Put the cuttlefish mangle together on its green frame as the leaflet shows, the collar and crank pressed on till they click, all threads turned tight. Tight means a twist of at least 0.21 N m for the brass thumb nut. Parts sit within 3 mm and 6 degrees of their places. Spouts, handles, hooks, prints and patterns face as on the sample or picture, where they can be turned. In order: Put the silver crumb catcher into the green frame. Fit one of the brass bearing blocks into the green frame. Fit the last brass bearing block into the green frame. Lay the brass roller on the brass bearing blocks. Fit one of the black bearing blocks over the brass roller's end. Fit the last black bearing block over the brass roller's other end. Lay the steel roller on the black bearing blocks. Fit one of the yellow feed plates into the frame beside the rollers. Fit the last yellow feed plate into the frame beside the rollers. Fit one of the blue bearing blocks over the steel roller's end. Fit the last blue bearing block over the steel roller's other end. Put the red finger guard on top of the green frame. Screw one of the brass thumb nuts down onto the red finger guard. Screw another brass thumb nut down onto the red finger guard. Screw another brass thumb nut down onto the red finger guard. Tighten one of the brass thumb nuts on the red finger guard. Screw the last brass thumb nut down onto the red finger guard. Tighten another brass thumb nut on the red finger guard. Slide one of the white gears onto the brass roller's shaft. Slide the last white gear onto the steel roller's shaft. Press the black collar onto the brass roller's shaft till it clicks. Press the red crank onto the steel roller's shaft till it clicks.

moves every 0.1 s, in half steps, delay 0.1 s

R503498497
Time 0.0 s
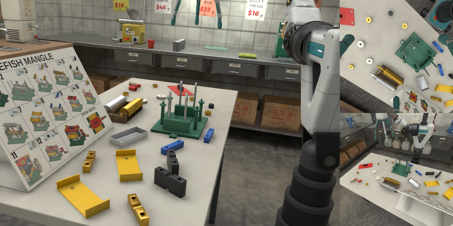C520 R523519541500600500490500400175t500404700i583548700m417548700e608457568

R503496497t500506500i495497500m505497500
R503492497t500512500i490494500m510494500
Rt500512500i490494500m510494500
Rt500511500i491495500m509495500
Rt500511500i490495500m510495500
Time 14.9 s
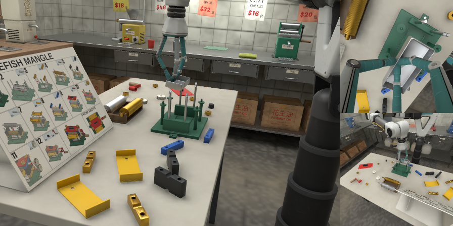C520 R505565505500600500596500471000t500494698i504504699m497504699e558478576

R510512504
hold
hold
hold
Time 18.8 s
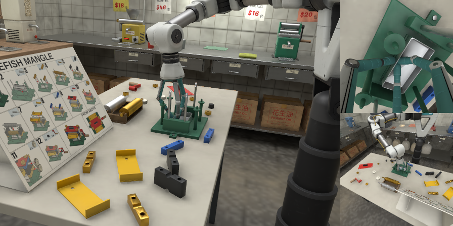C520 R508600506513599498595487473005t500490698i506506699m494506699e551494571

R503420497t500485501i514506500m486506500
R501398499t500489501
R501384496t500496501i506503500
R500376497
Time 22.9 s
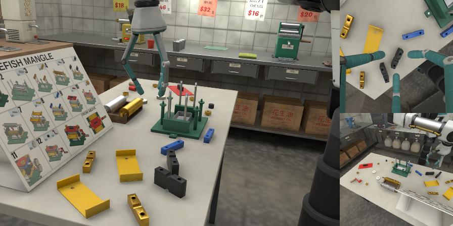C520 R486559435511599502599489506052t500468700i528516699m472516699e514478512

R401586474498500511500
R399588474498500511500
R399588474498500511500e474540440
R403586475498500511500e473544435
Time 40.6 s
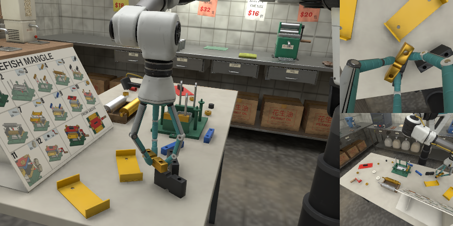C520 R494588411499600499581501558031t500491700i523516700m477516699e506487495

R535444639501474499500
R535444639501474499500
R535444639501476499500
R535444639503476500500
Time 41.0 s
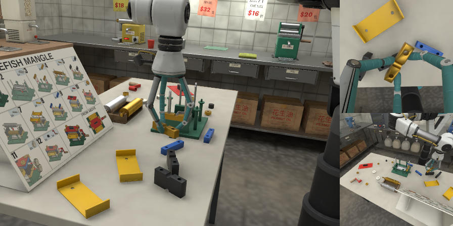C520 R500578436500600499571501570031t500491700i523516700m477516699e519482520

R536444637503476500500e607484626
R536444637501474499500e621492623
R537448640501474499500e632500611
R535452642501474499500
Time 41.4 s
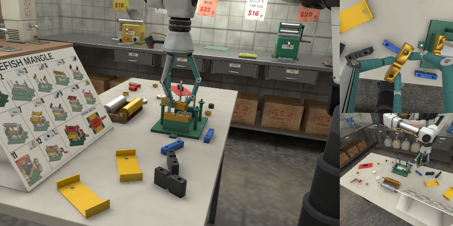C520 R505569462500600499559501581031t500491700i523516700m477516699e539480543

R537460643501476499500
R537466643501476499500
R537476646503474500500
R537484646503474500500
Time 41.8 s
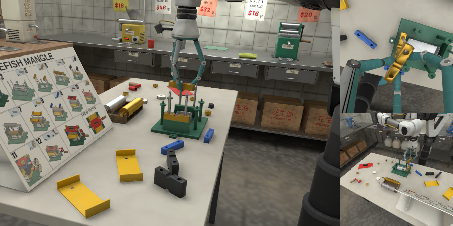C520 R511563489500600499546501589031t500491700i523516700m477516699e567485558

R537490643503474500500
R536494637501476499500e640540523
R532496622503480500500
R525500597501484501500
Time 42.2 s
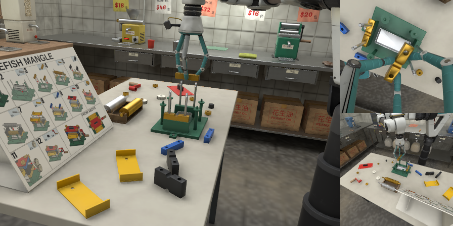C520 R517562514500600499533501595031t500491700i523516700m477516699e591492563

R517506562503488500500
R508512532
R503510511
hold
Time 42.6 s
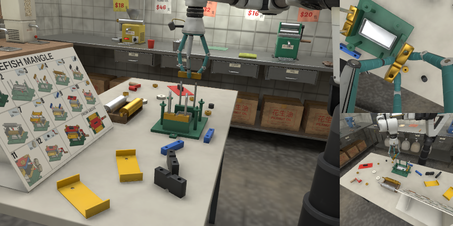C520 R519565523500600500527500596031t500491700i523516700m477516699e598493563

hold
R503496497
hold
R503498497
R501502496499500501500
R501506496
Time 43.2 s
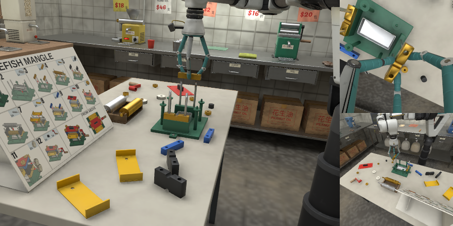C520 R519565523500600500528500596031t500491700i523516700m477516699e598493563

R501512496
R501514496
R501514496
R503512497
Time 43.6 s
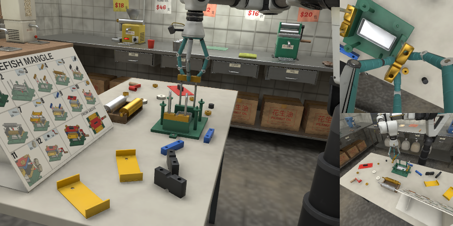C520 R519568522500600500527500596031t500491700i523516700m477516699e598493563

hold
hold
hold
hold
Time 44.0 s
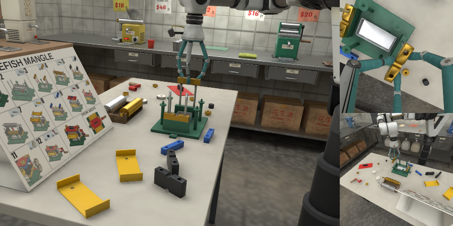C520 R519569522500600500527500596031t500491700i523516700m477516699e598493563

R499500501491500497500
R497506506486500492500
R497514506487500493500e499508499
R499518501
R501512499
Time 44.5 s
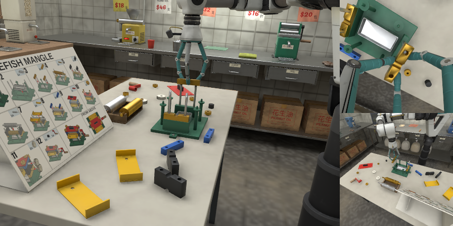C520 R519571523503600493527506596031t500491700i523516700m477516699e598494563

R501504499500500500500
R501500499
hold
hold
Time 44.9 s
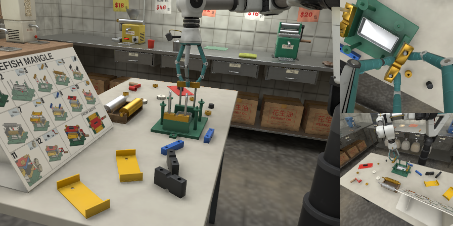C520 R519573523503600493527506596031t500491700i523516700m477516699e598494563

R504502496507500504500
R504510493513500507500
R504524493513500507500
R503538494
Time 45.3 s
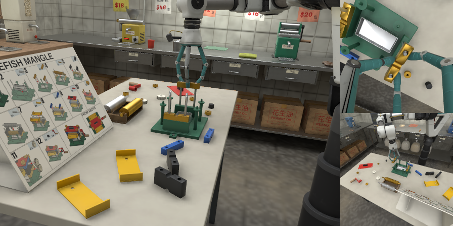C520 R519575523501600497527502596031t500491700i523516700m477516699e598494563

R503554497
R503562497e496500502
R503560500e494506500
R503550500e494504500
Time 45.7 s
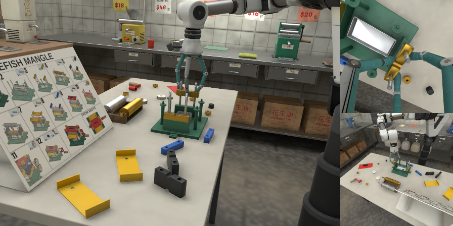C520 R519585523500600499527501596031t500491700i523516700m477516699e596493563

R503536500
R503524500
hold
hold
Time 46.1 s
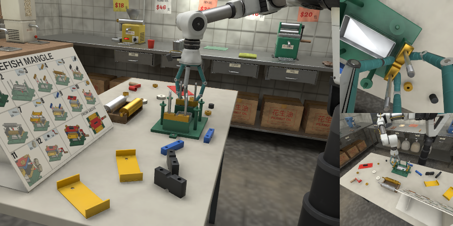C520 R519592523500600499527501596031t500491700i523515700m477516699e594493563

hold
Rt500506498i500498500m500498500
Rt500502499i500499500m500499500
Rt500500499i501500500m499500500
R503494497t500499500
R503486497i502500500m498500500
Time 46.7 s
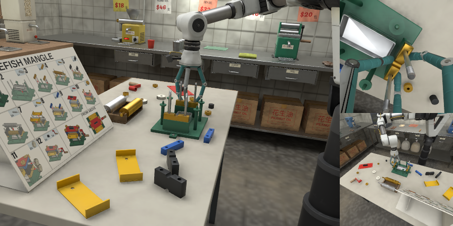C520 R519592523500600499527501596034t500488700i524517700m476517700e595493563

R503472497t500499500i503501500m497501500
R501448499t500494500i506502500m494502500
R497422497500506500500t500483499i510504500m489504500
R479398497500524500500t500477499i513506500m487506500e500504500
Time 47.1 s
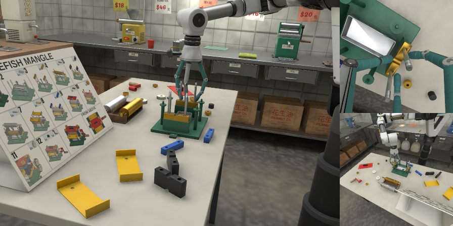C520 R519584523500600499528501596049t500480700i530519700m469519700e597493563

R456384497500544500500t500478500i514507500m485507500e472502498
R428392499500568500500t500486500i511505500m489505500
R408418496501586499500t500493500i505502500m495502500
R395464496501596499500i500500499
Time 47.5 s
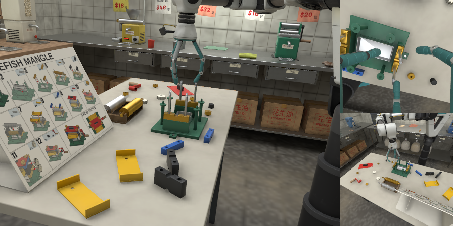C520 R508566523499600499561501579085t500457700i544526700m455526700e588491563

R388510494501600499500i497498500m502499500
R387548496500600500500i496498500m503498500
R385568497500600500500i496498500m504498500
R387578496501600501500i496498500m504498500
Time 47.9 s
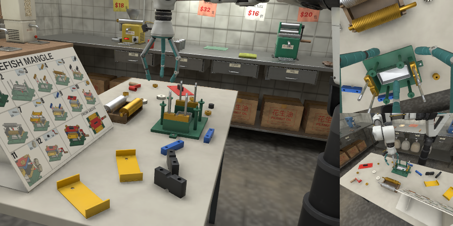C520 R487572522501600499596500529080t500456700i540524700m458524700e567486558

R391578497501596501500m504498500e389490455
R414576496501578501500m503498500e409496457
R439570498502556504500
R469556498502532504500
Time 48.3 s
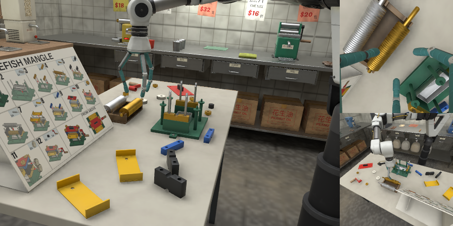C520 R470586522501600499598499479076t500456700i538522700m461522700e550485550

R489538500
R499518499
hold
hold
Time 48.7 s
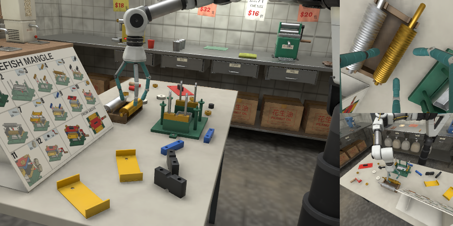C520 R468591522500600500596500473075t500456700i538522700m462522700e547486549

hold
R503496497500500500500
R503498497
R503506500
R503516500
R503528500
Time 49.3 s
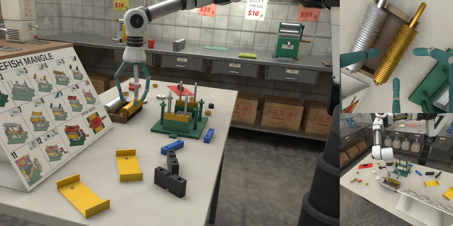C520 R468592522500600500596500473075t500456700i538522700m462522700e547487549

R503536500
R503534500
R503526500
R503514500
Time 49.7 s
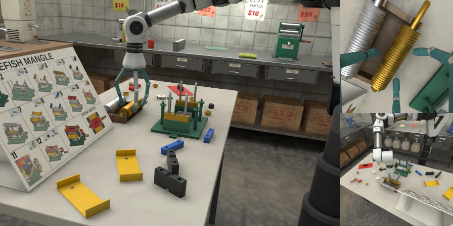C520 R468599522500600500596500473075t500456700i538522700m462522700e545488547

hold
hold
hold
Rt500513500i493496500m508496500
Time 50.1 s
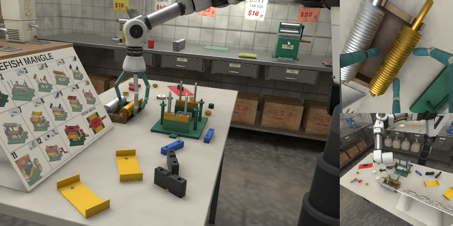C520 R468600522500600500596500473075t500456700i538522700m462522700e545489547

Rt500514502
Rt500515501
Rt500515500
Rt500518498
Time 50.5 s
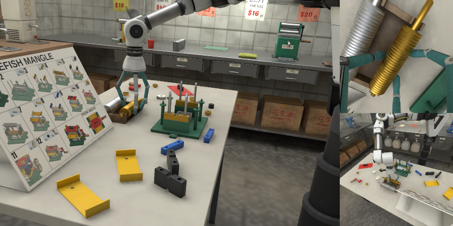C520 R467600523500600500596500473055t500472702i531519700m469519700e545489547

Rt500516498i499498500m500498500
Ri499496499m500496499
Ri498494499m500493499
Ri498492498m501491498
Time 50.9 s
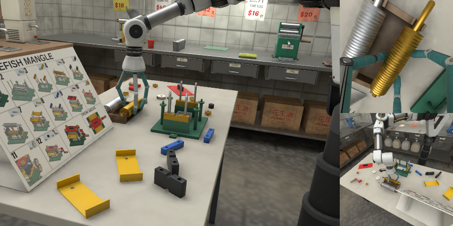C520 R467600523500600500596500473054t500474702i531520700m469520699e545489547

R507496495i498490499m501490499
Ri498489499m501489499
hold
hold
R503486497
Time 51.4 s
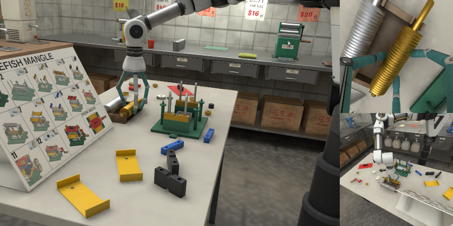C520 R468600522500600500596500473053t500473703i531517699m469518699e545489547

R503474497
R503460497
R506446497500500500500
R515434492
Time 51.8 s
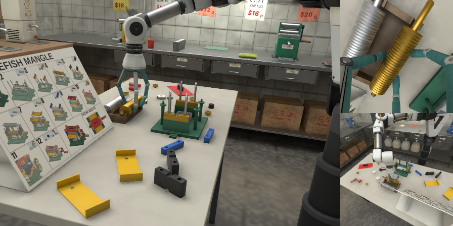C520 R468596522500600500596500473053t500472703i531518700m469518699e547487548

R532422486
R556416475
R579414467
R596414461
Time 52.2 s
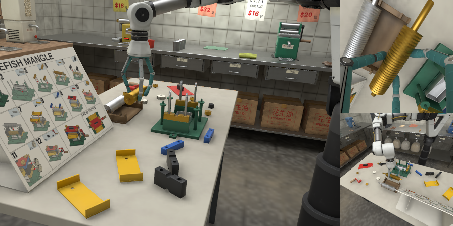C520 R476583519500600500596500473053t500472703i531517700m469518699e556485553

R600414459501500499500
R600416459
R600420459i500501500m501500500
R606432456
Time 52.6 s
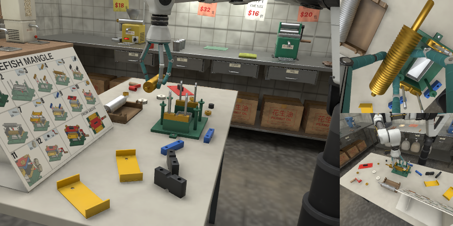C520 R493569512500600501596500473054t500473703i531519700m469519700e569486559

R610450455m502499500e567520516
R602484458501500499500i499493499m502493500e561524513
R585514464i498488498m502488499
R556544475i498483498m503484498
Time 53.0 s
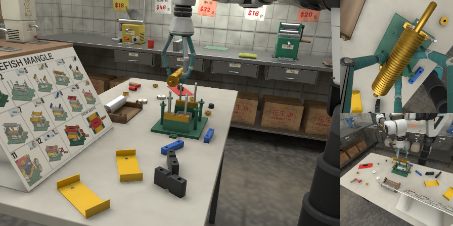C520 R511565505499600501596501473054t500476702i531522700m469522700e579489562

R531562485
R513572495
R506570497
R503556497
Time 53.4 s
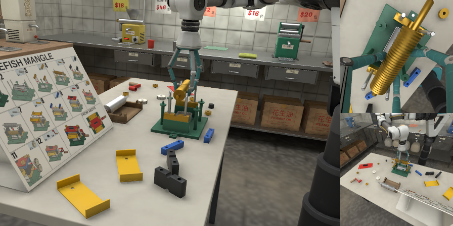C520 R515578504501600501596500473053t500472703i532517699m469518700e579490562

R503536497
R501516499
hold
hold
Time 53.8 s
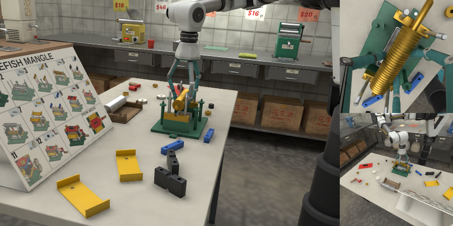C520 R515583504501600501596500473053t500472703i532517699m469518700e578489561

hold
R506500497497502503500
R506506497494502503500
R507512498
R504514498
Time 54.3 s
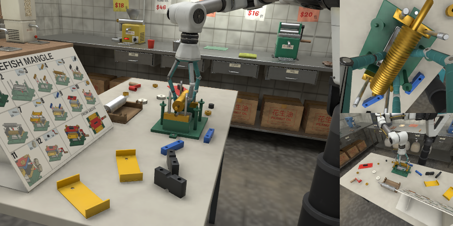C520 R515585504500600499596500472053t500472703i532517699m469518700e580490562

R501516499
R501518499
R503518497
R504516498
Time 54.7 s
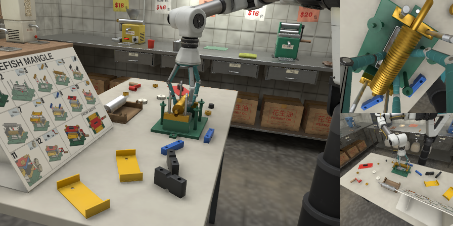C520 R515589504499600498596500472053t500472703i532517699m469518700e578489561

hold
hold
hold
R501500499t500508498i500501500m500501500
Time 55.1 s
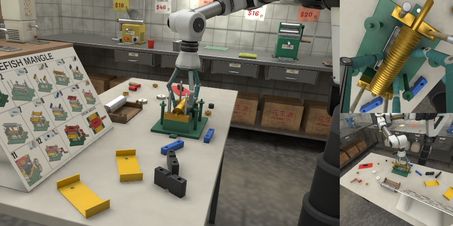C520 R515591504499600499596500472053t500472703i532517699m469518700e578489561

R501498499t500501500i500500501m501500500
Rt500499500i501500500m499500500
R504494498t500497500i502499500m498499500
R504486498t500497500m497500500
R503472497t500498500i503501500m497501500
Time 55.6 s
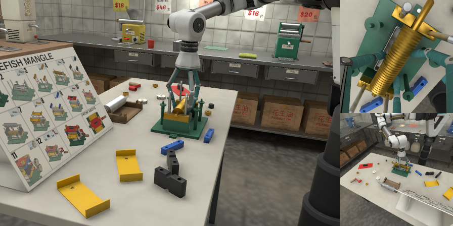C520 R515591504499600499596500472057t500470703i533518700m468519700e578489561

R503448497t500492498i508504500m492503500
R501422496t500484496i512507500m489505500e530508506
R501394484500496500500t500489497i508505500m493504500e517508502
R499380466500490500500t500497499i502502500m498501500
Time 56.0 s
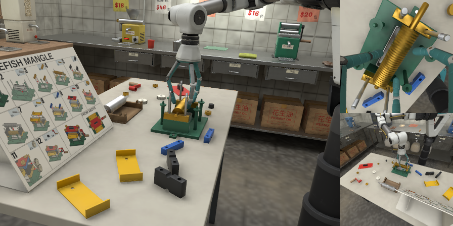C520 R515581504499600498596501472081t500456700i543524700m459523700e581490562

R494394427500478500500t500503500i497499500m502499500
R489422386501466499500t500503500i496498500m503498500
R483456356501456499500i496498500m504498500
R481478346501452499500i496498500m504498500
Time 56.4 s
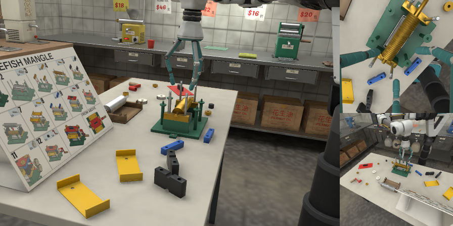C520 R514564490499600499599501487077t500458700i541523700m460523700e566485558

R484500344500452500500i496498500m503498500e353458426
R486516345500452500500e355464412
R486532348500452500500e362472399
R484542349500452500500e371486389
